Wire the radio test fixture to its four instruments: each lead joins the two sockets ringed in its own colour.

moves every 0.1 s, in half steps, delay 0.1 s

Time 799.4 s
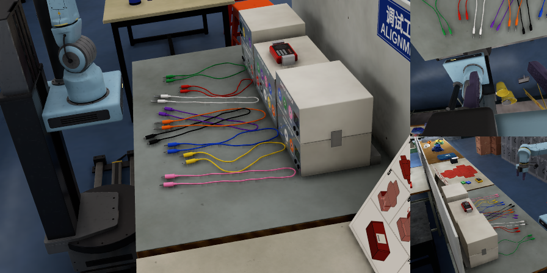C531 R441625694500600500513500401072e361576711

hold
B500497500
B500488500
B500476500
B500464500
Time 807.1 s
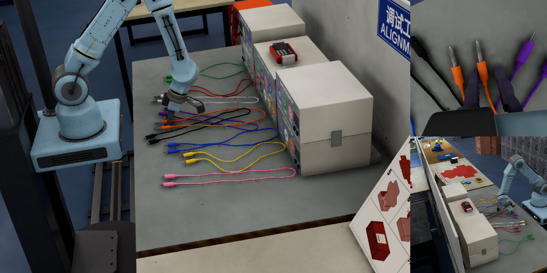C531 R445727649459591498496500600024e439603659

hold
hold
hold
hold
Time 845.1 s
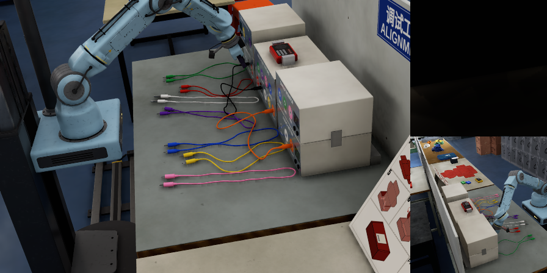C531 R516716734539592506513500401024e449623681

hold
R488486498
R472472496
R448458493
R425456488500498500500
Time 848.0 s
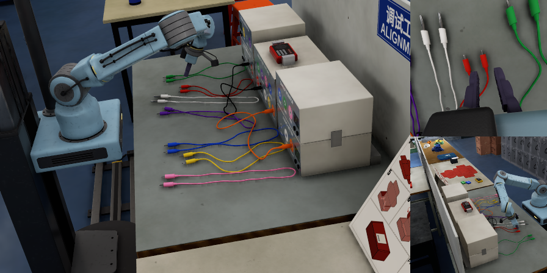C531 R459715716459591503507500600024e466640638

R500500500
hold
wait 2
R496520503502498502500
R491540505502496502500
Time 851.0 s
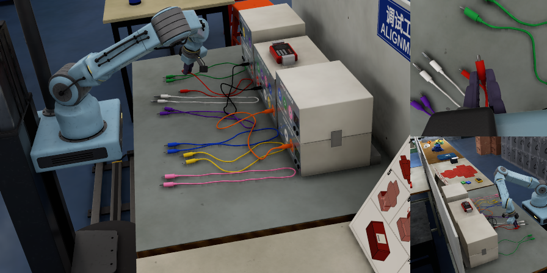C531 R460710718475591532579500561011e459629628

R529478498500584500500
R534486499500584500500e446414529
R539492497500588502500e431400565
R540500499500584500500e430412583
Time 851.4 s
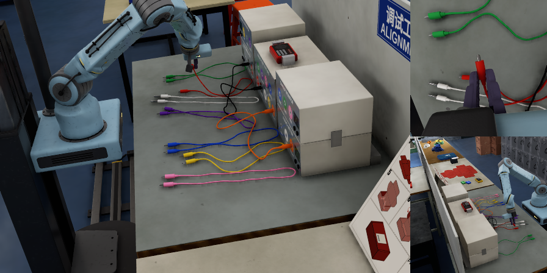C531 R468707717498591541600501501011e447610634

R543504498498582498500
R541504497498576500500
R536506499500570500500
R536508499500564500500
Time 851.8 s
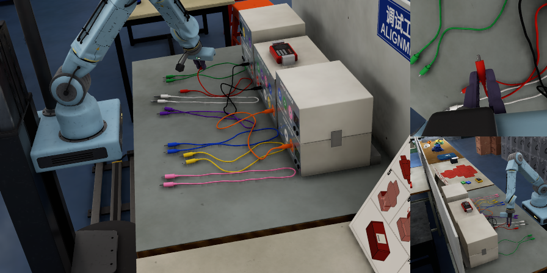C531 R477708716521591535584501446011e435599654

R536510499498562500500
R541512497498564500500
R546514500498566500500
R563520500498572500500
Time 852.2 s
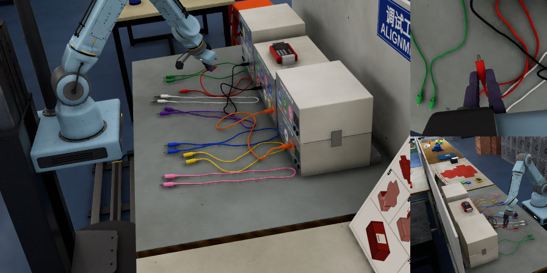C531 R486710716535591521550501413011e428599673

R580526503500572502500
R588528506500548502500
R588526506498524500500
R570516507
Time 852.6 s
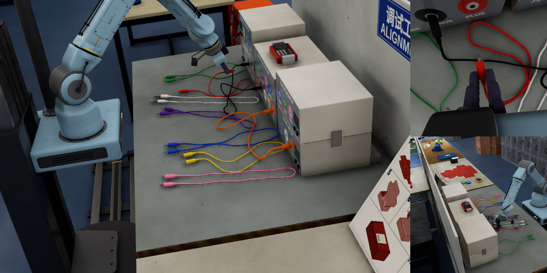C531 R504715717539592506514500401011e434610685

R546506506
R524502501500500500500
hold
hold
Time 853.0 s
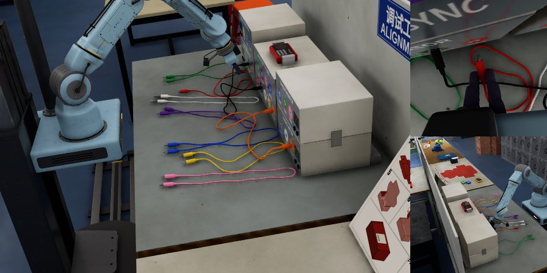C531 R511716718540592505513500401011e438613685

hold
R510500503
R520498505
R522498503
R520498503
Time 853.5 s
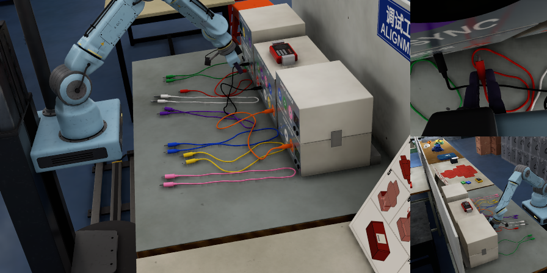C531 R513716719539592505513500401011e440615684

R522500503500500498500
R522500503
R524500503
R524500505
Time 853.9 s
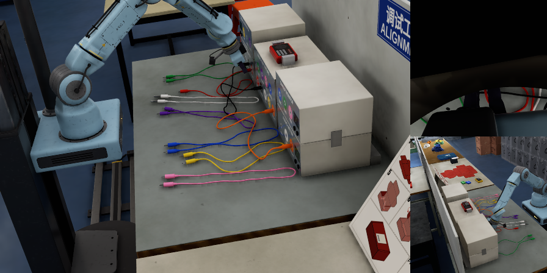C531 R517716719539592505513500401011e442617684

R518500504
hold
hold
R508498503
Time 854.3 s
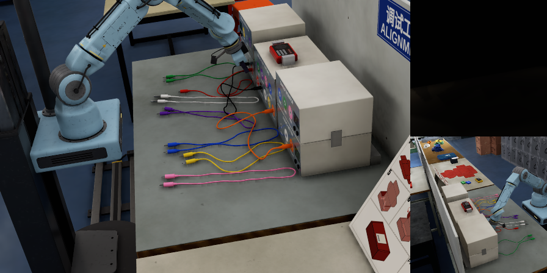C531 R518716719538592505512500401011e443618684

R498498500
R496498499
hold
hold
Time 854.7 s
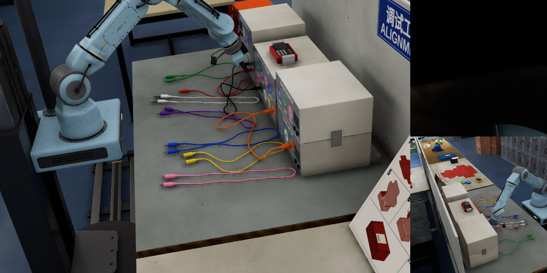C531 R518716719540591506513500401011e442617684

R496498501500500500513
hold
hold
hold
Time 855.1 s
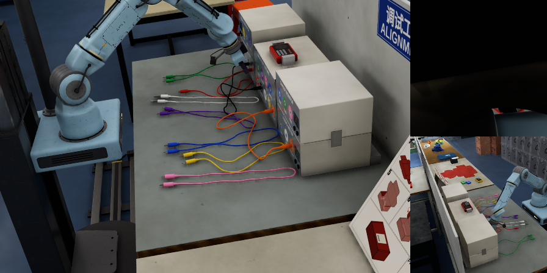C531 R517716719540591506513500401024e442617684

hold
hold
R488486498
R472472496
R448460493
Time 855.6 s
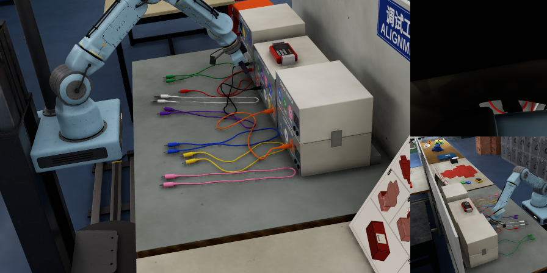C531 R515714719540591506513500401024e439613684

R427458490500496500500
R403458485500482500500
R393464482500466500500
R413476484500448500500
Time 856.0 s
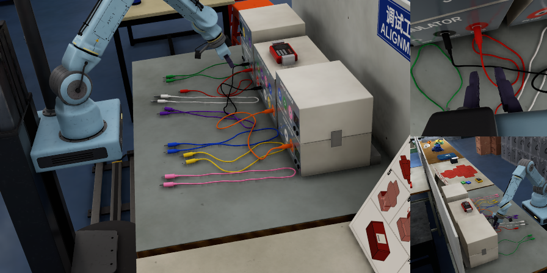C531 R498704716540591510523501403024e426599678

R435488491498436500500
R449492491498432502500
R456496494500430502500e528494411
R463496493502430500500e530502415
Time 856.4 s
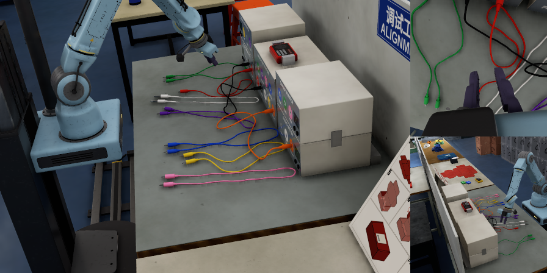C531 R483702714531592526564500423024e427594661

R464498497502430500500
R466500495500432500500
R469502494500432500500
R467502493502422502500
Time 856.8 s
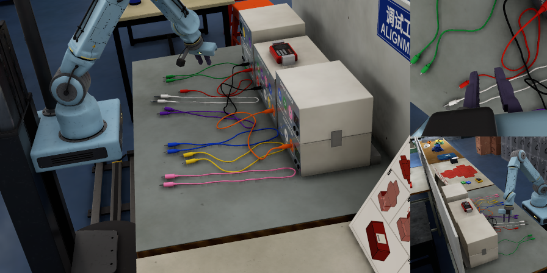C531 R475701713514592538594499466024e436599643

R465502489502412502500
R463506487502408500500
R461510487500408500500
R466514485500406500500
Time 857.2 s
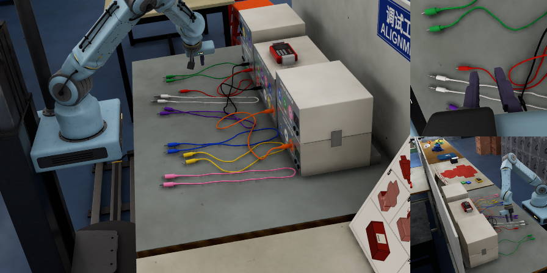C531 R467702711488591539595500531024e447612627

R472518486500408502500
R476524485500406502500
R480528485500408500500
R485530488500418500500
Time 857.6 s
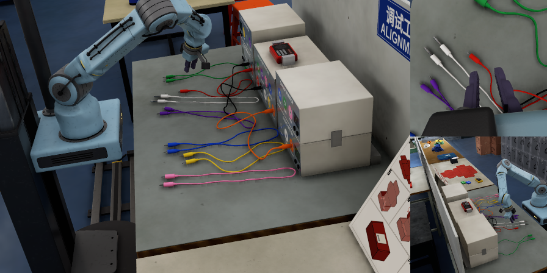C531 R461707708466591522553500585024e456623628

R491532491500428500500
R497536494500448500500
R499532496500472500500
R500520498500488500500
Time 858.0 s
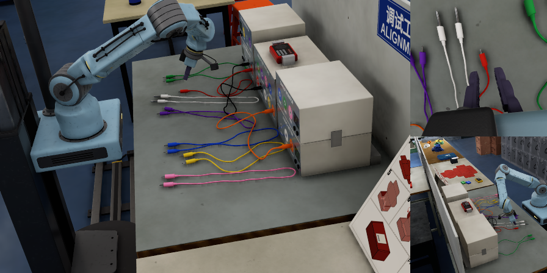C531 R459714706460591504509500600024e461630634

hold
hold
hold
hold
R492520503500500502500
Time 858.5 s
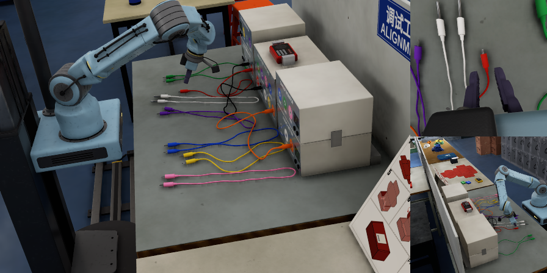C531 R459716705460592502506500600024e461630634

R487540506500498502500
R491546507
R496538503
R498530502
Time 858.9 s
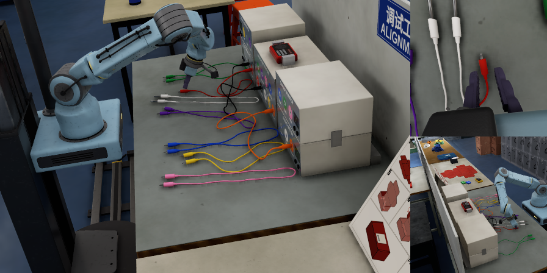C531 R457723707459591502505500600024e464635637

R500520502
R500510502
hold
R500502500502500500476
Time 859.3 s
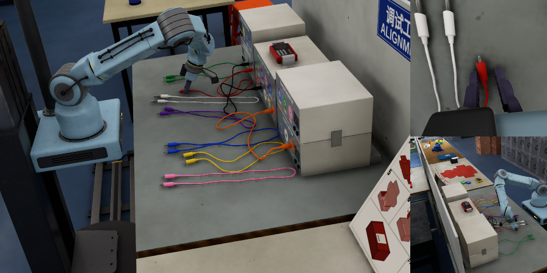C531 R457727707459591502505500600024e464637638

hold
hold
hold
hold
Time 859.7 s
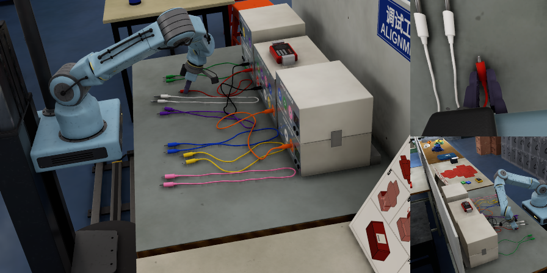C531 R457727707459591503505499600012e465637637

hold
hold
hold
R500482498498502500500e497494496
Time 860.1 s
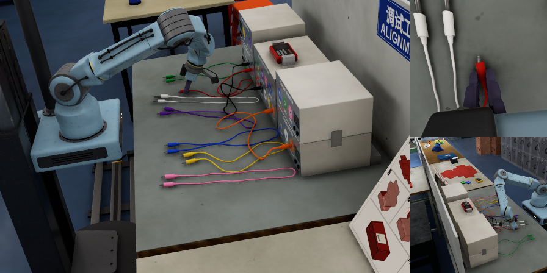C531 R457727707459591503505499600011e465637637

R500462498498510500500
R502452500500532500500
R504452501500558500500
R508454497500576500500
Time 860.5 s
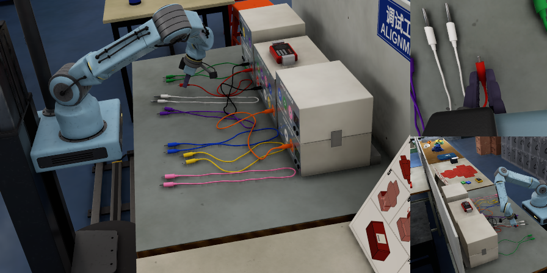C531 R458718707461591512529500596011e461631631

R511456493500584500500
R518462488500588500500
R522468485500588500500
R529476480500588500500
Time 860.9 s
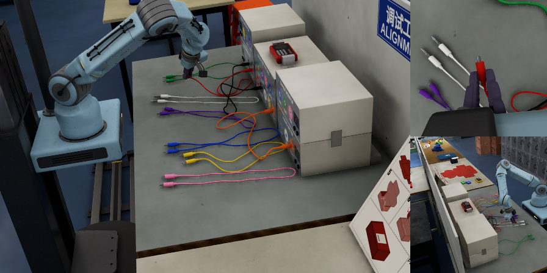C531 R462709705476591534582500558011e451618622

R533484476498588500500
R537490477498588500500
R542494475500590500500
R546500476500590500500
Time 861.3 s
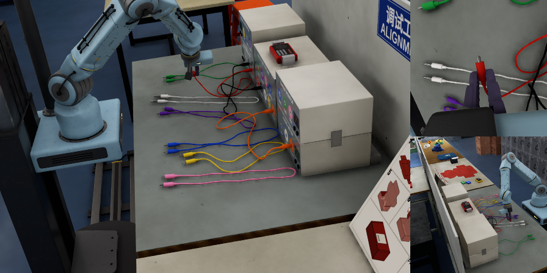C531 R470706699502591541600500494011e439604626

R545504480498586500500
R545506484498580500500
R543508484500574500500
R543510484500570500500
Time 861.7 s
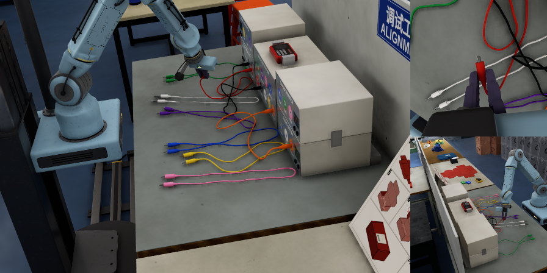C531 R480708695525591532578501437011e431595644

R546512486498570500500e484496593
R554514487498570502500
R577522486498578502500
R590528492498572500500
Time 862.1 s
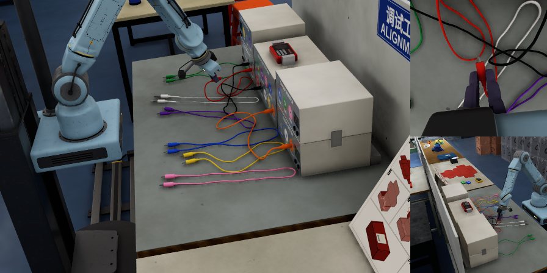C531 R492711691537592515535501406011e430597663

R595528499498548500500
R592524504500520500500
R574518504500506500500
R550510505500502500500
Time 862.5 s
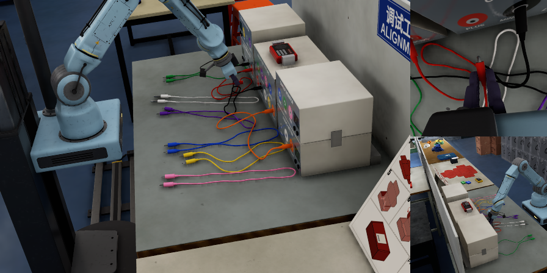C531 R512716692539592506513500401011e440607670

R522502505
R508500501
hold
hold
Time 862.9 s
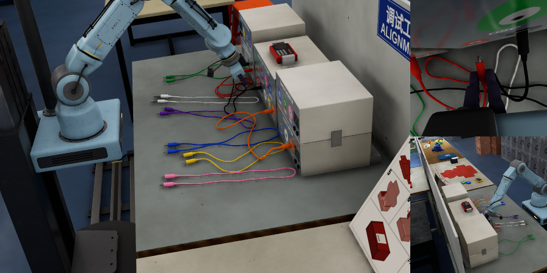C531 R515716692539592506513500401011e442609670

R508500501
R518498502
R524498503498498498500
R522498503
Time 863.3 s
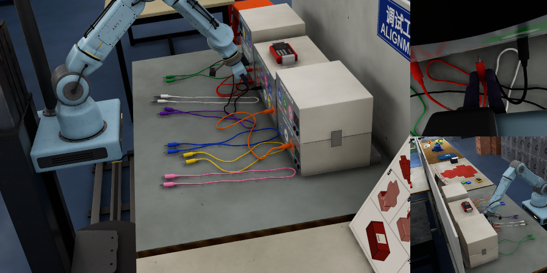C531 R518716692540592505513500401011e443611670

R522500503500500500500
R524500501
R524500503
R526500503
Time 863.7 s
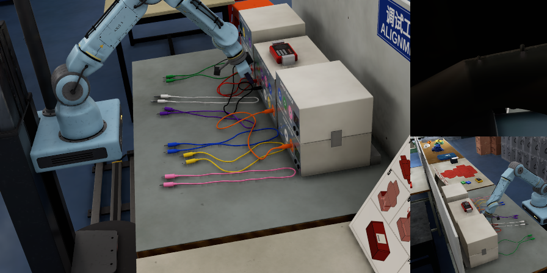C531 R522716693539592505513500401011e445613669

hold
hold
R508500501
R498500500
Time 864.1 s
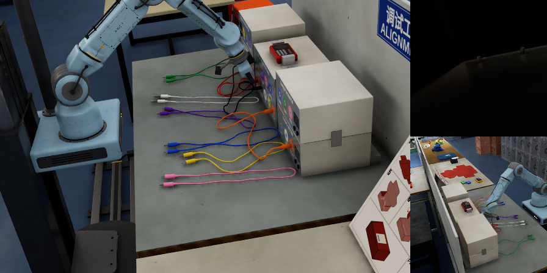C531 R522716693538592505513500401012e446613669

R496500499
hold
hold
R496498499500500500513
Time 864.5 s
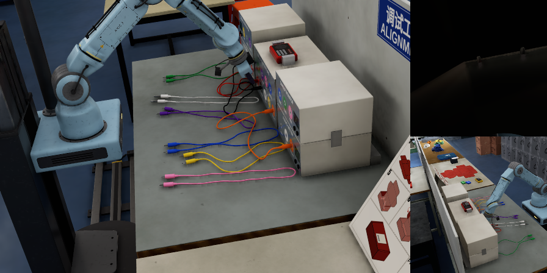C531 R522716693540591505513500401011e445613669

hold
hold
hold
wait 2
R488488498
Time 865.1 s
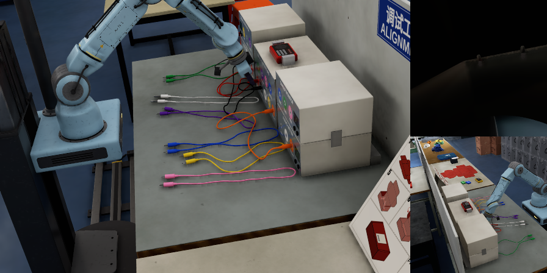C531 R521716693540591505513500401025e445612669

R474472499
R448460499
R426460498500498500500
R402462497500490500500
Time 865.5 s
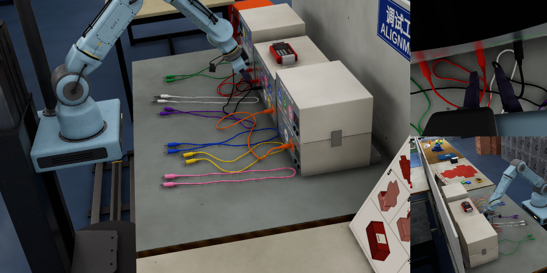C531 R513709693540591506514500401025e436603669

R387466501500478500500
R391472503500456500500
R404482507500434500500
R427492506500430502500e493480416
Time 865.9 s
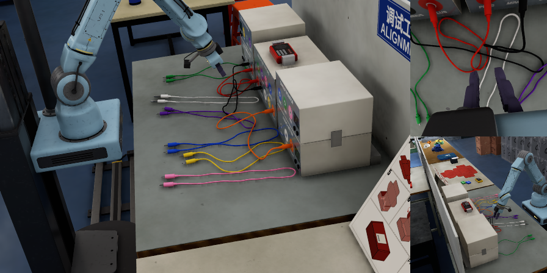C531 R490702693538591515537500407025e424592659

R440496508500432502500e505492420
R448498509500432500500e513502421
R453498506500432500500e519510420
R453498508500430500500e525516417
